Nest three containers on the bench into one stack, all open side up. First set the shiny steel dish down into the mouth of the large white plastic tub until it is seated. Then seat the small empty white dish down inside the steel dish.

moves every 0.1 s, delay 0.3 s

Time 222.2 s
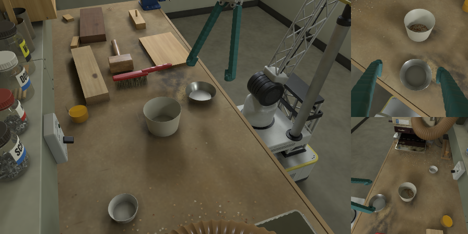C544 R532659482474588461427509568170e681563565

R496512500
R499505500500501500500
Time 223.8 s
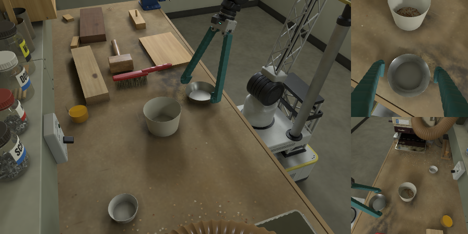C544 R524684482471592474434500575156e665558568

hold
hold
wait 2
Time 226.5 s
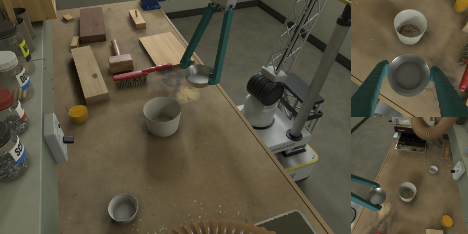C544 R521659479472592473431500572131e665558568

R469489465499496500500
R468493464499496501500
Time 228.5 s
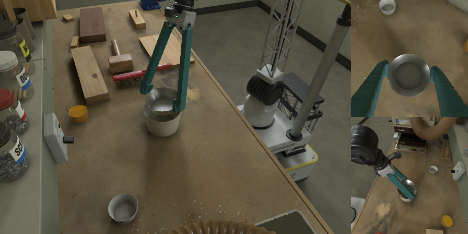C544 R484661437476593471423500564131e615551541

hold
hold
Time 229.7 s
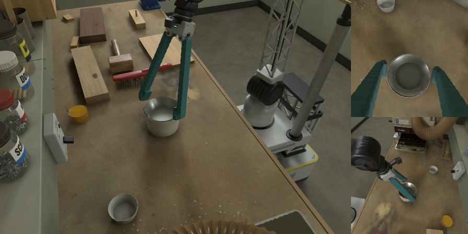C544 R484667437475592470423500564146e615551540

hold
R499492497500500500476
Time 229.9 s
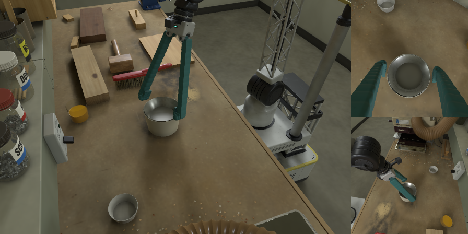C544 R484667437475592470423500564146e615551540

R497484492
R495479479500498500500
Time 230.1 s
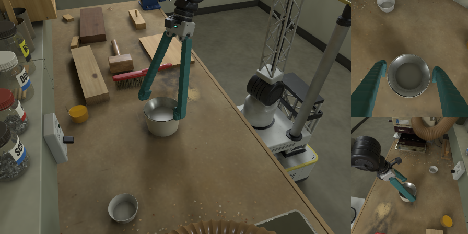C544 R484667437475592470423500564146e615551540

R492479466499497500500
R489483455499496500500
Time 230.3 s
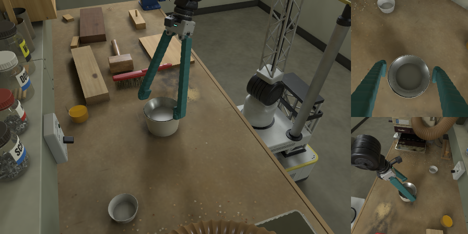C544 R484665436475592470423500564146e615551540

R488487452498495501500
R487493449498495501500
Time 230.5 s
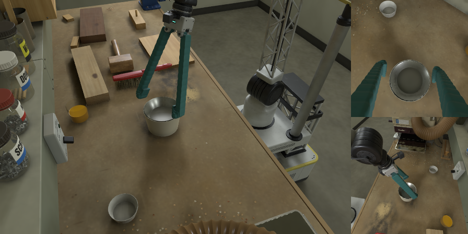C544 R483661433475592470422500563144e613551539

R487495449498495501500
R487498448498496500500
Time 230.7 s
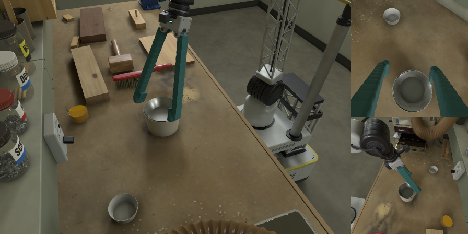C544 R480657421476592469420500560124e608552534

R487500449497496500500
R487502449497496501500
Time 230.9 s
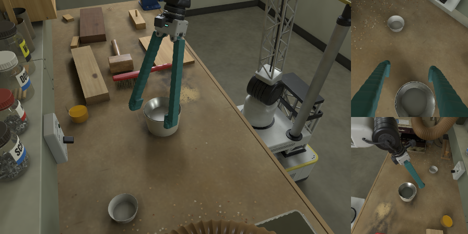C544 R477655411477592468418499558122e602553529

R487504449497496501500
R487506449497496501500
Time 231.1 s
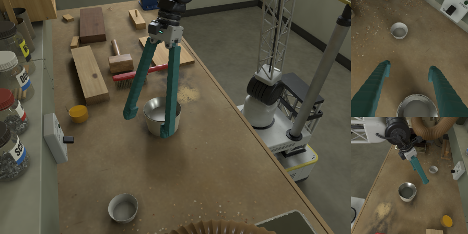C544 R475655400478592468417500555122e595555522

R486508450497496501500
R487510450497497501500
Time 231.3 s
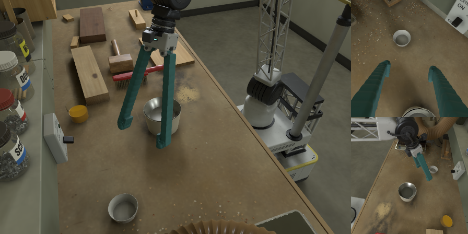C544 R472656389479592466415500553122e589557515

R486513451497497501500
R486518452
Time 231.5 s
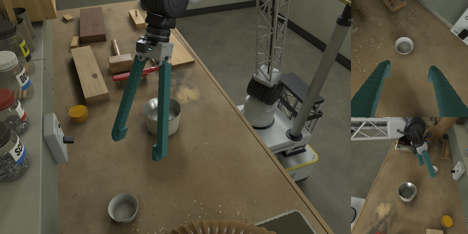C544 R469657379479591465414500551122e584559508

R487522456498498501500
R490522467498498501500
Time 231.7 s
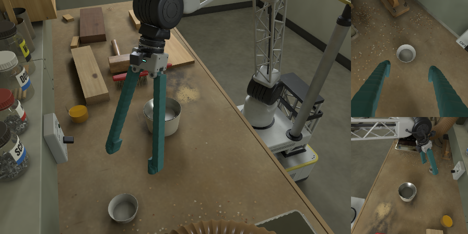C544 R466659369480591464413500549122e578562501

R493519479
R497511490
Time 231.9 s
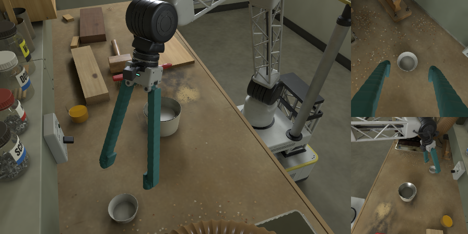C544 R463664359480591464412500548122e573566493

hold
R500499501
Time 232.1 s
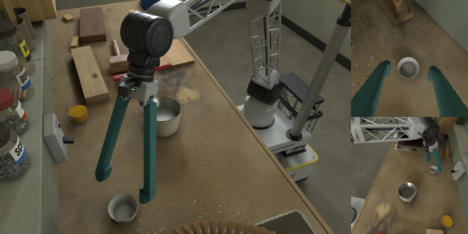C544 R462667353481591463412500547122e569569487

hold
hold
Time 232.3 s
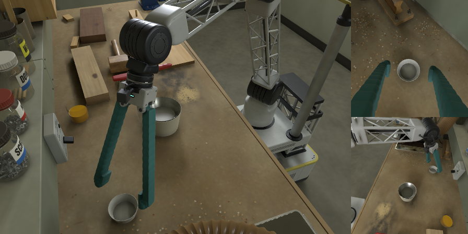C544 R461670351480591462411500546122e568570486

R498512495499500500486
R496524491
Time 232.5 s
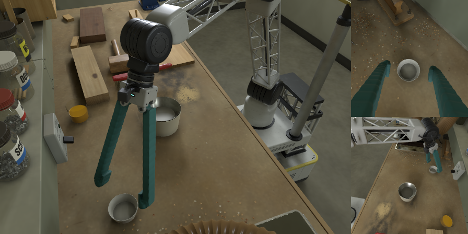C544 R461670351480590462411500546122e568570486

R494530489
R495524491
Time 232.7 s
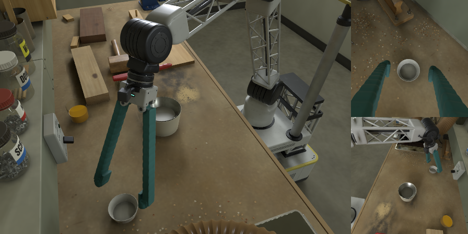C544 R461670351480590462411500546122e568570486

R496517493
R497512495
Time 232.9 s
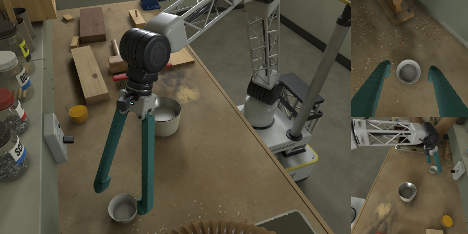C544 R459677348480590461411501546122e567571485

R499506497
hold
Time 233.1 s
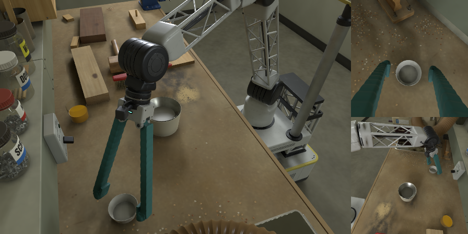C544 R458681347480590461411501546122e565572483

hold
hold
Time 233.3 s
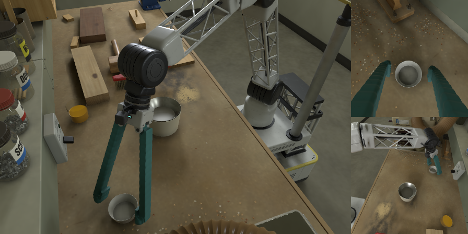C544 R458683346480590461411501546114e565573482

R500500501
hold
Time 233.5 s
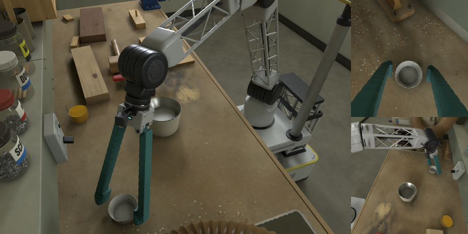C544 R458684345480590461411501546108e564573481

hold
hold
R500500500500500500473
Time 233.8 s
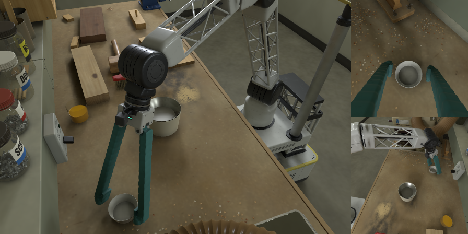C544 R458684346480590461411500546108e565573482

hold
hold
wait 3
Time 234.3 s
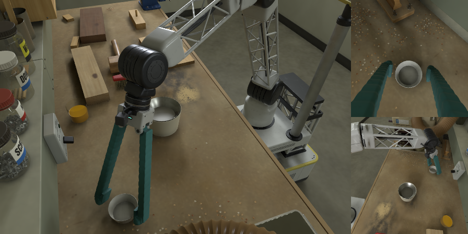C544 R458684346480590461411500546108e565573482

hold
hold
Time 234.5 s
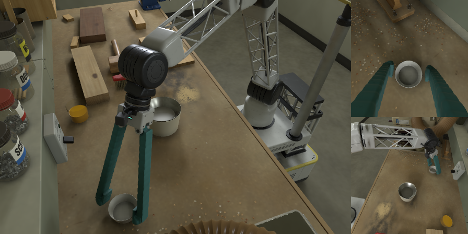C544 R458684346480590461411500546096e565573482

hold
R500499500500500500494
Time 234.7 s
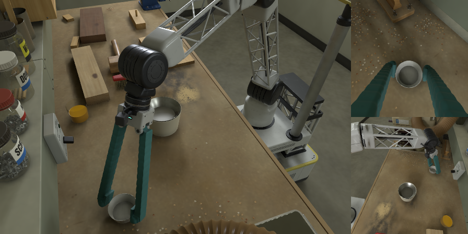C544 R458684346480590461411500546085e565573482

R500496500
R500489500
R500478501
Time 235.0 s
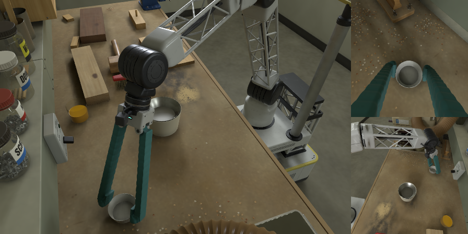C544 R458684346480590461411500546085e565573482

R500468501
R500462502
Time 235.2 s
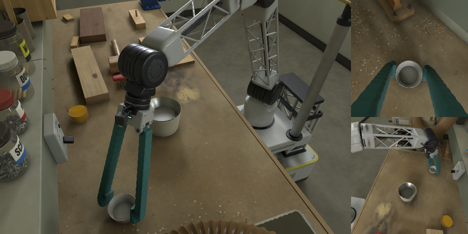C544 R458683345480590461411500546085e565573482

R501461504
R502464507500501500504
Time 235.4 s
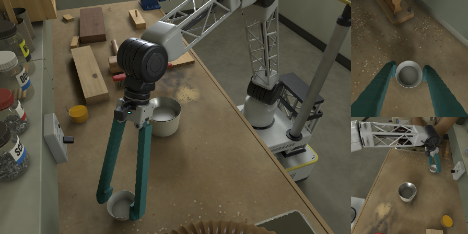C544 R458677346480590461411500546085e565572482

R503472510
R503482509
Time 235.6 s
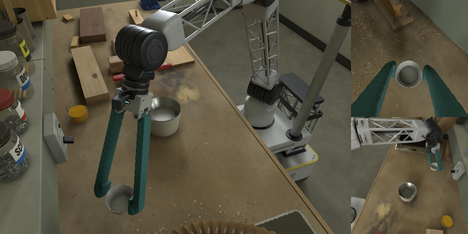C544 R458669346480590461411500546086e565572482

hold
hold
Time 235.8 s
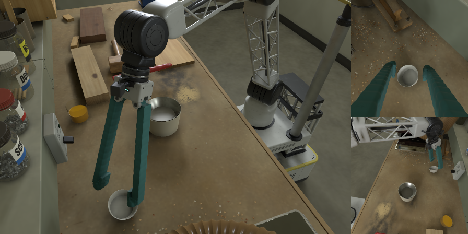C544 R458664347480590461412500547085e566571483

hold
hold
